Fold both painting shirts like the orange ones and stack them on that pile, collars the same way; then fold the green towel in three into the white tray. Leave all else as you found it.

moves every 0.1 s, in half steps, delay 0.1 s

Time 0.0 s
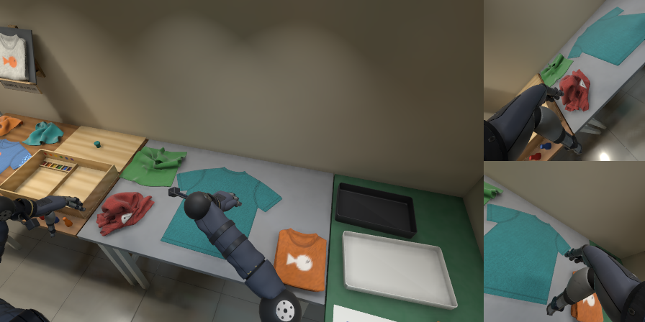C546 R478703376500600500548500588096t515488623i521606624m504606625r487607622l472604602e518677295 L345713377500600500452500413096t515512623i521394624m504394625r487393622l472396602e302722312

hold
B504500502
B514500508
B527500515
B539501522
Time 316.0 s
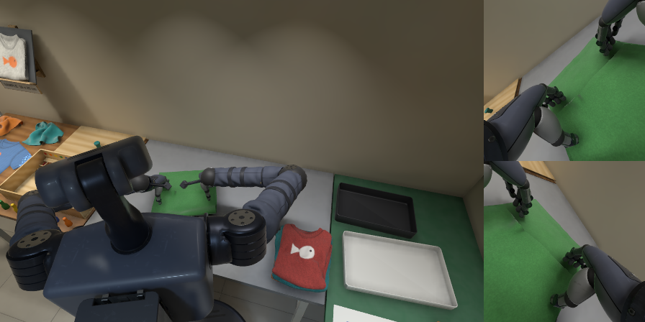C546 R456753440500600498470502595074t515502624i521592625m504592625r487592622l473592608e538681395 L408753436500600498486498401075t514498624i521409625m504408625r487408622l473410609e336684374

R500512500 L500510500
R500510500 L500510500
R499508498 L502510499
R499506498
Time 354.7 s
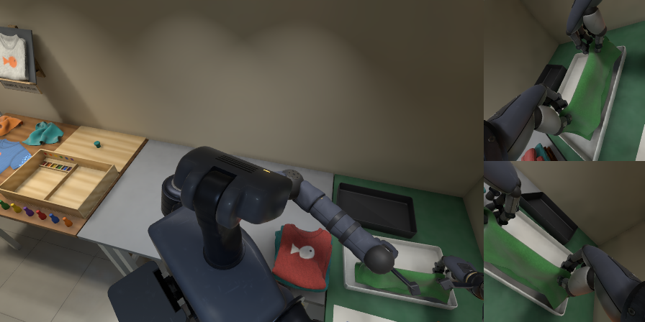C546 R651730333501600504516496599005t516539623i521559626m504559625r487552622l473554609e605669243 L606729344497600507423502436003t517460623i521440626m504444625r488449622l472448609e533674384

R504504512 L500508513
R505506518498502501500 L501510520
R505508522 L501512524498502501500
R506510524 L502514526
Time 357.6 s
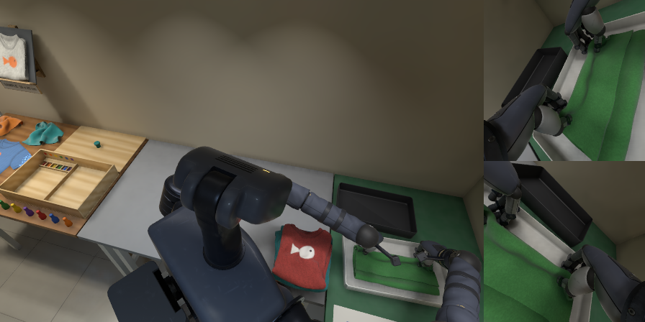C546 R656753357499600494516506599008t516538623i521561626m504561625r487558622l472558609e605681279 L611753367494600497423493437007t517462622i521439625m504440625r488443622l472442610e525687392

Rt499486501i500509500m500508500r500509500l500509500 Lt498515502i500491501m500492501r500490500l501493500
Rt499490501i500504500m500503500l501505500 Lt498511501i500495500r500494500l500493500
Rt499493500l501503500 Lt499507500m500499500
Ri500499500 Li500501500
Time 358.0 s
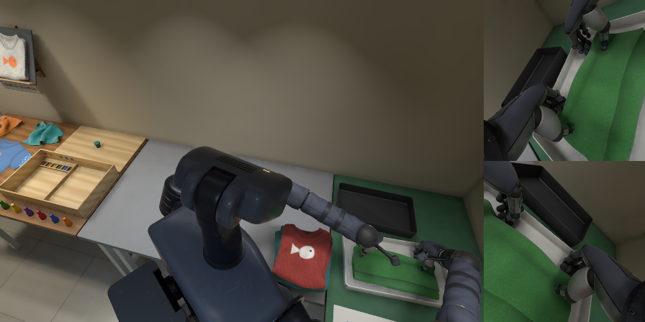C546 R656753357499600494516506599032t515523624i521570625m504570625r487569622l472570609e605681279 L611753367494600497423493437032t515478624i521430625m504431626r488431622l473430610e525687392

Rt500498500
Rt500504500m500499500r500495500l500496500 Lt501496500i499500500m500501500r500504500l500505500
Rt501513498i500496499m500497499 Lt501488498i500503499m500503499
Rt502521495i500492498m500495498 Lt502482497i500506499m500504499
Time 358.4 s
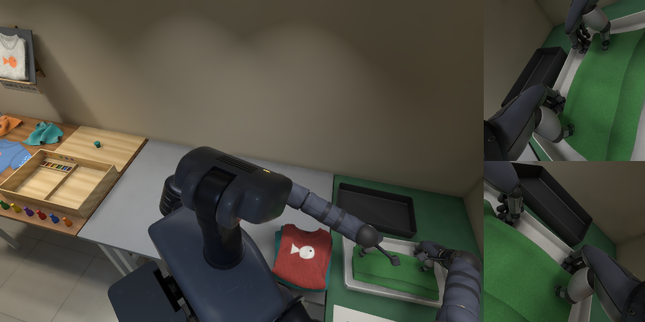C546 R656753357499600494516506599031t515522624i521569625m504569625r487567622l472569609e605681279 L611753367494600497423493437032t515478624i521431625m504431625r488433622l472431610e525687392

Rt502519495i500491498m500495499l500498500 Lt501484497i500506499m500504499r500502500
R501498502t501509498i500495499r500498500l500498500 L499498503t501492498r500502500l500502500
R501494506t500500501i500499500r500497500l500497500 L501494506t500499500m500503500r500504500l500503500
R502490508t499497502i500500501r500497500l500497500 L502490508502500499500t499504501m500502500l500503500
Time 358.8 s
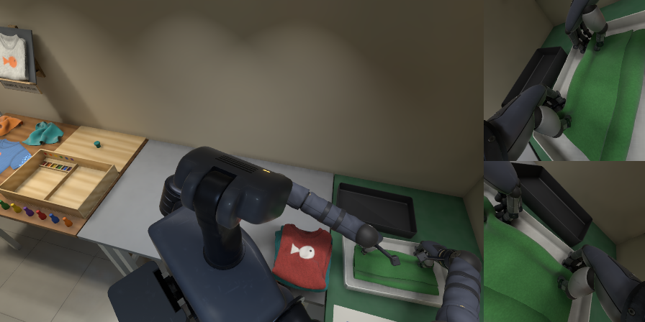C546 R656753357499600494516506599010t516538621i521563624m504564624r487564622l472566609e605681279 L611753368494600497423493437011t516462621i521436624m504436624r488436622l472434610e525687392

R502486508502500499500t499496502i500500501m500500501r500497500l500497500 L502488508t499505502i500499501m500501501
R501484506t500496501i500501500r500499500l500499500 L502484508502500499500t499504502m500499501
R501480506502500499500t500495501i500503500m500502501r500504500l500504500 L501480506t500506502i500497501m500497501r500496500l500497500
R500476504t500490501i500507500m500506500r500510500l500510500 L499476503502500499500t500509501i500494500m500493500r500491500l500491500e505482509
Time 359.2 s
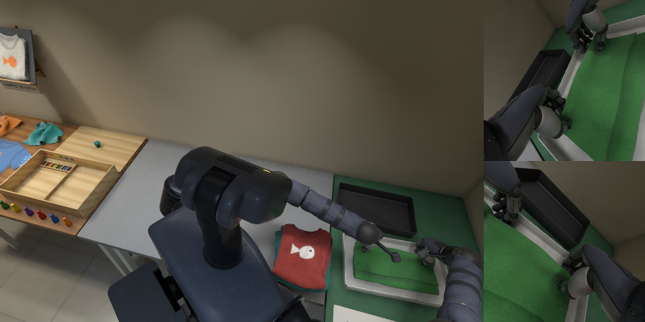C546 R657750358499600495516505599016t516533623i521564625m504564625r487561622l472563609e605680280 L612750370494600498423494437017t515467624i521435625m504436625r488439622l472437610e525686393

R501470502502500499500t499490501i500507501m500507500r500510500l500510500e508480489 L499470503t500510501i500494500m500493500r500490500l500491500
R500466500t499491501i500507501m500507500r500509500l500509500 L501466502502500499500t500508500i500495500m500494500r500492500l500492500
R498462501503500501500 L500462500t500505500i500496500m500496500r500495500l500495500
R498458501t500494500i500505500m500505500r500505500l500505500 L500458500t500506500i500495500m500494500r500494500l500494500
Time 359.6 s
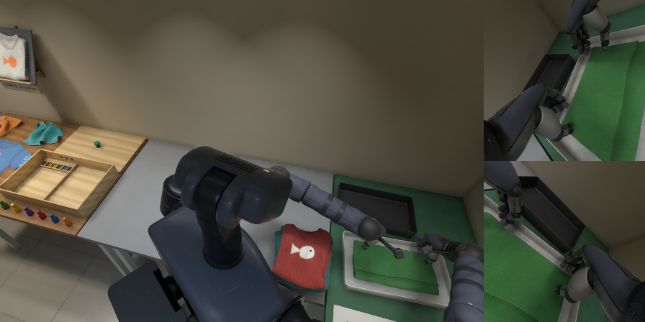C546 R657743359500600496516504599035t515522624i521572626m504572625r487573622l472575609e606677278 L612743370495600500423496437034t515478624i521428625m504429625r488428622l472426610e525682395

R500456500502500499500m500504500 L498454501503498501500
R501452497t500494500i500505500m500506500r500505500l501505500 L498454496t500506500i500494500m500494500r500494500l500494500
R498452492502500499500t500494500i500505500m500506500r500505500l501505500 L498452492502500499500t500506500i500494500m500495500r500495500l500495500
R496450488503500501500t500494500i500506500m500506500r500507500l500506500 L498450488504500498500t500507500i500494500m500494500r500494500l500494500
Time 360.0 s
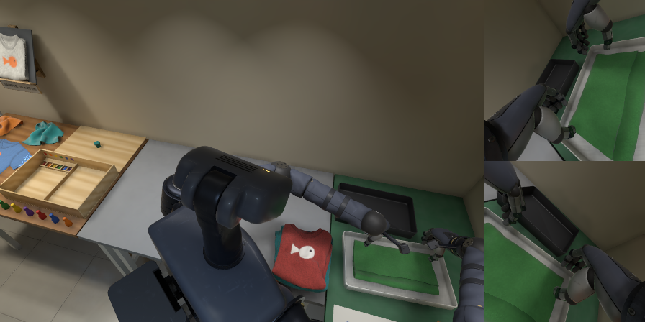C546 R657733359500600498516502599047t515516624i521578626m504578625r487578622l472580609e608673274 L612733370495600501423497436047t515484624i521422625m504422625r488421622l472419610e526678397

R495448482503500501500t501493500i500507500m500506500r500507500l500504500 L495450482t500507500i500494500m500494500r500494500
R493448479502500499500t501494500i500506500m500505500r500506500l500506500e505472463 L495448478502498499500t500506500i500494500m500494500r500494500l500495499e512470496
R495450478502500499500t500493500i500507500m500507500r500507500l500507499e505470466 L495450478t500507500i500493500m500493500r500493500l500494499
R495452478503500501500t500494500i500506500m500506500l501503500 L495452478503498501500t500506500i500494500m500494500r500494500l501497500
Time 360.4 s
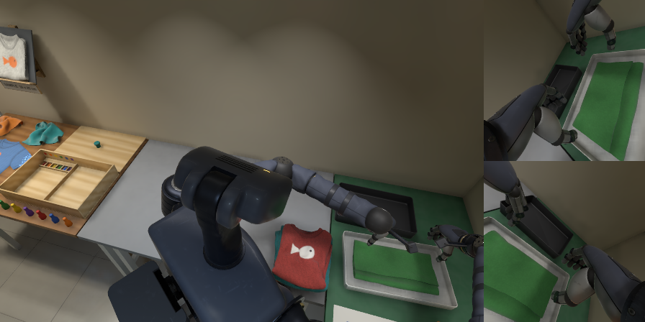C546 R656722355501600500516500599062t515508625i521585626m504585625r487586622l472588609e609667267 L611722366496600503424499435063t515492625i521414625m504414625r488414622l472413609e528673397

R495454478503500501500t500492500i500507500m500508500r500507500l500506498 L495454478503498501500t500507500i500493500m500493500r500493500l501496499e512470489
R494456476i500506500m500506500r500506500l500506498 L494456476t500506500i500494500m500494500r500494500l500494498e511464492
R493458474502500499500t500493500i500507500m500507500r500507500l499507497 L494458476502500499500t500507500i500493500m500493500r500493500l499492497e510466493
R494460476t500493500i500507500m500507500r500507500l500506497 L493460474504500498500t500507500i500493500m500493500r500493500l499493497e511466490
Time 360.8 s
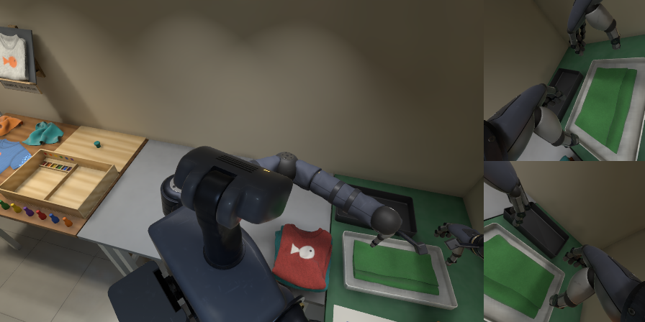C546 R655712350501600501516499599079t515500625i521594626m504594625r487595622l472595607e609663260 L610712361496600504425500434079t515500625i521406625m504406625r487405622l473406607e530666395

R496462475503500501500t500494500i500506500m500506500r500506500 L493464474t500506500i500494500m500494500r500494500l499494497
R493468474503500501500t500494499i500506499m500507500r500507500l499507497 L494466476503498501500t500506499i500495500m500493500r500494500l500495497e511474483
R494470476 L494470476i500497499l500496498e509462486
R495472478t500496499i500504499m500505500r500505499l499505497 L495472478t501504499i500496499m500495500r500495500l500495497e509464486
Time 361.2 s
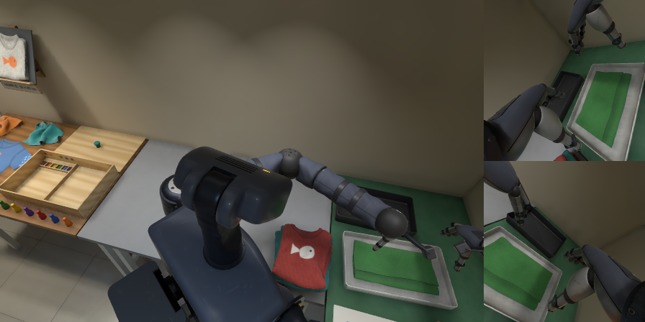C546 R653704344502600503516497599096t515491624i522603625m504603626r487604622l472601604e608660253 L608704355496600506425502434096t515509624i521397625m504397626r487397622l473400605e533660393

R496476480502500499500t500497499 L496476480502500499500e505480488
R495484487 L497482486e504488491
Rl501500500 Lt500501500
Rl501500500
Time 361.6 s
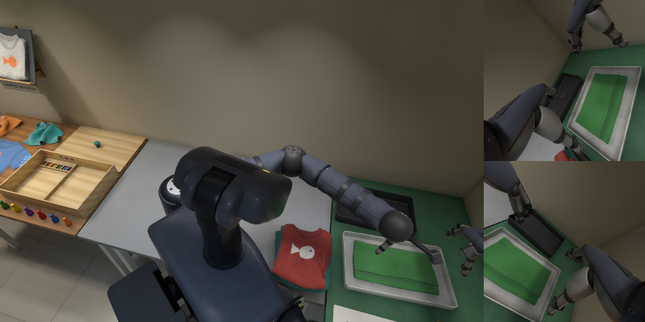C546 R653700340502600504516496599096t515488623i522605624m504606626r487607621l471604602e608658248 L608700351497600507425503434096t515512623i521395625m504394626r487393622l473398604e534654390

hold
L498500501
hold
hold
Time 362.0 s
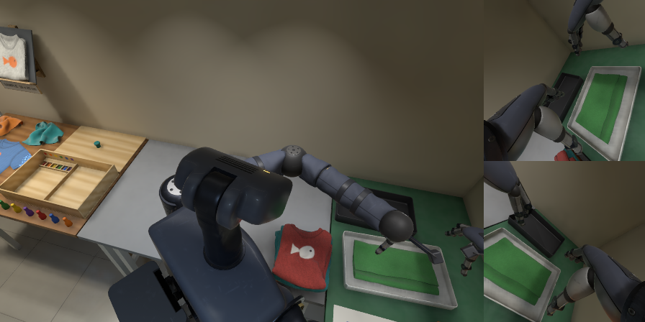C546 R653700340502600504516496599096t515488623i522605625m504606626r487607621l472604602e608658248 L608700351497600507425502434096t515512623i521395624m504394626r487393622l473398604e534654390

R499500498 L497500499
hold
hold
hold
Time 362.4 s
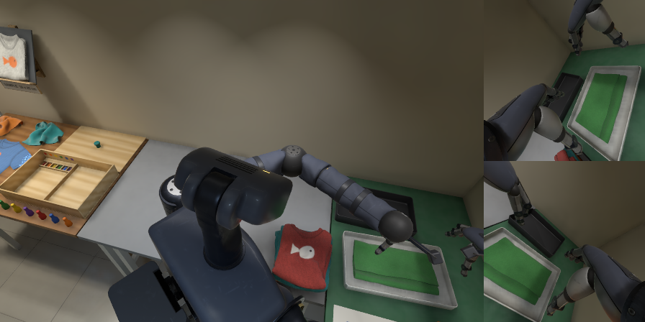C546 R653700340502600504516496599096t515488623i522605625m504606626r487607621l472604602e608658248 L607700351497600507425502434096t515512623i521395624m504394626r487393622l473398604e534654390

hold
hold
hold
hold
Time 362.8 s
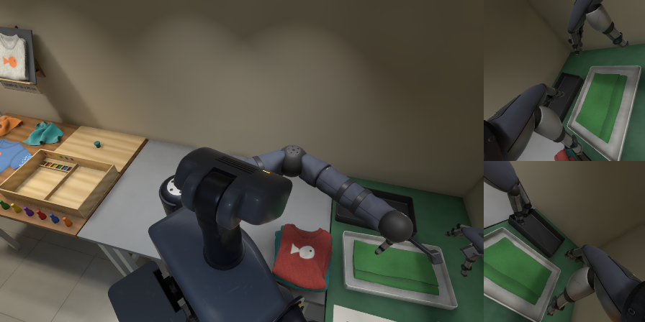C546 R653700340502600504516496599096t515488623i522605625m504606626r487607621l472604602e608658248 L607700351497600507425502434096t515512623i521395624m504394626r487393622l473398604e534654390

hold
hold
hold
hold
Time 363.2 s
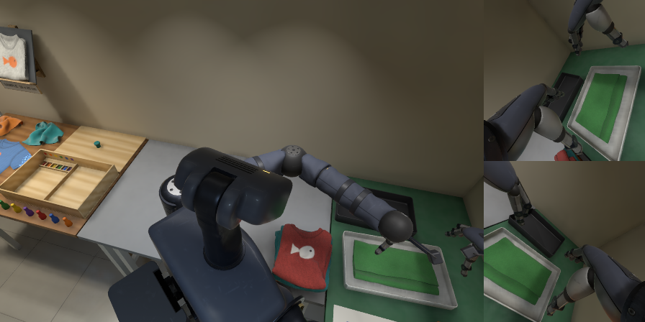C546 R653700340502600504516496599096t515488623i522605625m504606626r487607621l472604602e608658248 L607700351497600507425502434096t515512623i521395624m504394626r487393622l473398604e534654390

done
